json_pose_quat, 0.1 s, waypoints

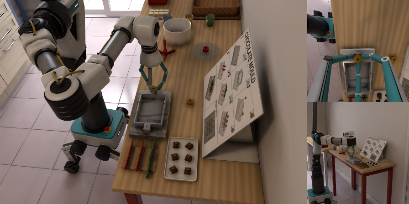R 451 -134 57, 0 0 -100, 91 -41 0, 23, tips 0 -19 199, 14 10 199, -14 10 200. Base. Camera 723 -892 847, -24 63 -74, 96 26 -8
{"arm": {"position": [0.451, -0.134, 0.057], "rotation": [0.000, -0.839, -0.544, -0.001], "gripper": 0.023, "thumb": [0.000, -0.019, 0.199], "index": [0.014, 0.010, 0.199], "middle": [-0.014, 0.010, 0.200]}, "base": [0.000, 0.000, 0.000]}

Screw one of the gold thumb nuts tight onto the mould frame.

{"arm": {"position": [0.451, -0.135, 0.057], "rotation": [0.000, -0.830, -0.558, 0.000], "gripper": 0.027, "thumb": [0.000, -0.021, 0.199], "index": [0.017, 0.012, 0.199], "middle": [-0.016, 0.011, 0.200]}}
